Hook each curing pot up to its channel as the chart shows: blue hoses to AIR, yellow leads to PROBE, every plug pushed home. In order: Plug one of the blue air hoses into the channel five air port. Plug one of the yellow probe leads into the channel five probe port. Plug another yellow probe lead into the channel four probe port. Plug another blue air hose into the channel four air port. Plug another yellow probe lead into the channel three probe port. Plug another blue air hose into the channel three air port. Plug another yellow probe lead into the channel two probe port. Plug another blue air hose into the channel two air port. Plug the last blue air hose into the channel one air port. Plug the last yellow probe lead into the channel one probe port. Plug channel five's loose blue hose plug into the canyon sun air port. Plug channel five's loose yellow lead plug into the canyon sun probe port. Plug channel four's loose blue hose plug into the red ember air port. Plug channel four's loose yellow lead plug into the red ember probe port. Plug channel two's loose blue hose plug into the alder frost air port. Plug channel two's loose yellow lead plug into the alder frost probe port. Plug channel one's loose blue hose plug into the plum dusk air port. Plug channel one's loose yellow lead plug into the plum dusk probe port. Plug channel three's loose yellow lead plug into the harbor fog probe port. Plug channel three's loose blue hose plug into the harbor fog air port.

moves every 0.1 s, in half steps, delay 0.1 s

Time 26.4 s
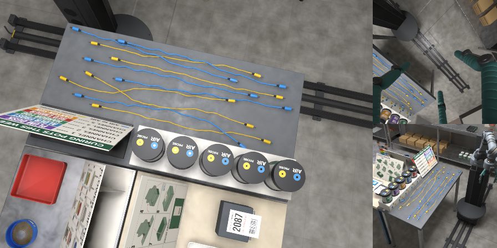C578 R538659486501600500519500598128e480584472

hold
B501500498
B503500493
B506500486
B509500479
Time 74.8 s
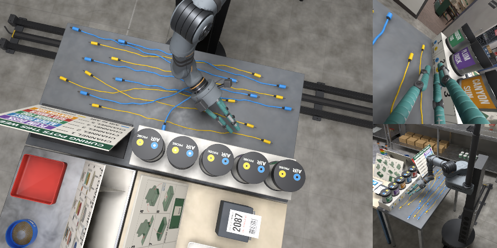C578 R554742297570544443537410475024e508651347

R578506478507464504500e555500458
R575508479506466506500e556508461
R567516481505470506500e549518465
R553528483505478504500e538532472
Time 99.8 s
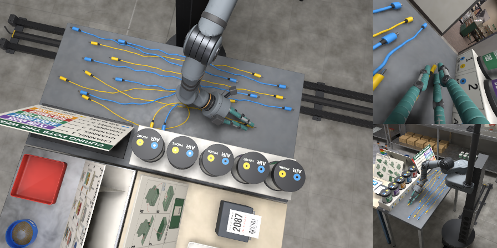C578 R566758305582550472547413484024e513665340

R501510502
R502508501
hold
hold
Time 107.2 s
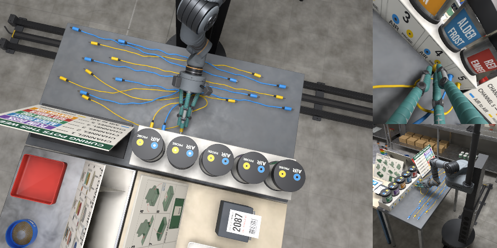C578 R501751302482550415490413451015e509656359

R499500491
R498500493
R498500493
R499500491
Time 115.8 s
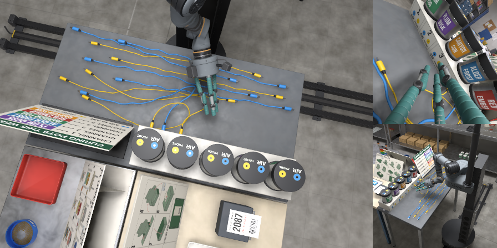C578 R532738314527550418517413453027e501644365

R572500512500462500500
R570500511500462500500
R572500512502462501500
R574502512502462499500
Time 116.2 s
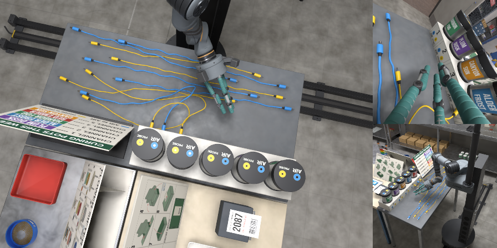C578 R548738316549550429529413459027e504643361

R576504513501462498500e529498473
R576506513500462500500e537502474
R577506515500462500500
R579508516500462500500
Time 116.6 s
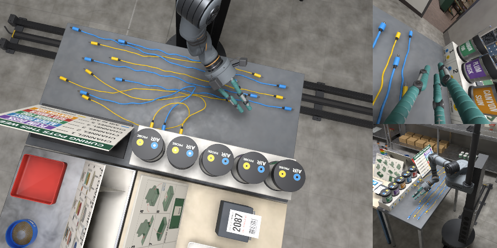C578 R564739319567550445539413469027e511644354

R579508516500464500500
R577508515500464500500
R577506515500464500500
R575508515500464500500
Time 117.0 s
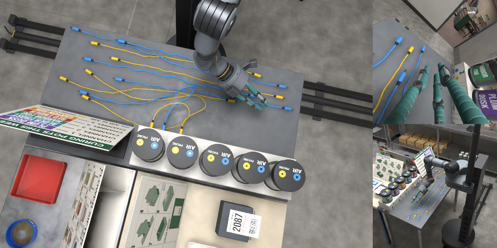C578 R581741322580550466546413481027e522645346

R571512513500466500500
R562522511500472500500
R551532510500478500500e547534498
R536538505500488500500
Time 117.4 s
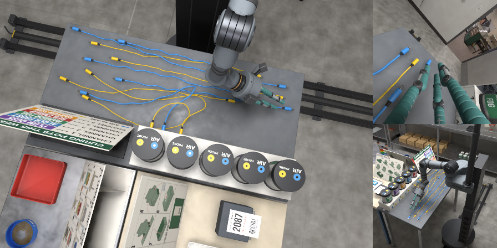C578 R595746324585550484549413491027e534650342

R522540503500496500500
R511532499
R505522497
R502510499
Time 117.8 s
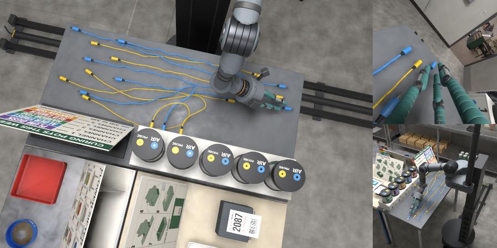C578 R599753324586550486549413492027e537657342

hold
hold
hold
R504502499
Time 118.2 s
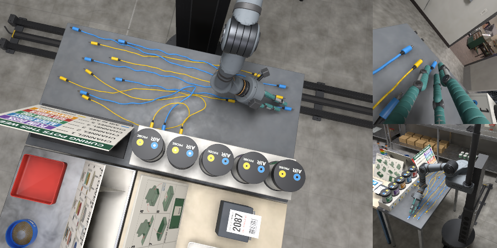C578 R599753325585550486549413492027e537658342

R509502499
R513502498
R511502497
R511502497
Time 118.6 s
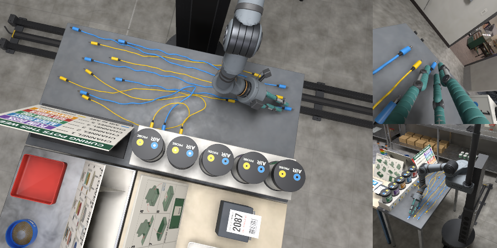C578 R601753324585550486549413492027e540658342

R509502497
R511504497
R511504499
R511502499
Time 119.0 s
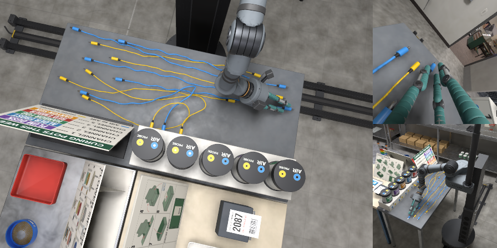C578 R603754324585550486549413492027e542659343

R509502497500502500500
R509502497
R509504499
R504508499
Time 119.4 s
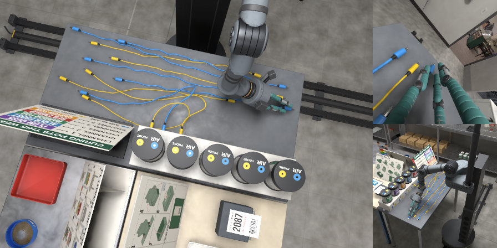C578 R605755323585550486549413492027e544659343

R502510499
R502510499
R502510499
R502508501
